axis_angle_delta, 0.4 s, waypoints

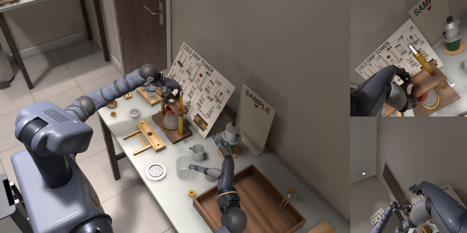R 469 -97 417, -24 97 -5, 87 24 43, 96, tips 15 -12 123, 21 106 124, 4 106 125, -13 107 122, -28 104 102. L 622 367 186, -1 0 -100, -100 -3 1, 50, tips 15 -14 124, 24 -79 125, 6 -79 125, -10 -42 56, -22 -41 51. Base. Camera 70 -591 1251, 35 59 -73, 86 -51 0

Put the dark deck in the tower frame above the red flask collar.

right position: 0.0 0.0 0.0
left position: 0.0 -0.1 -2.2; rotation: 0.34 -0.93 0.13 0.1; gripper: 3.5; thumb: 0.0 -1.7 -0.3; index: -0.1 0.9 -0.1; middle: 0.0 0.8 -0.2; ring: -0.1 0.0 0.1; little: 0.0 0.0 0.0
base: 0.0 0.0 0.0
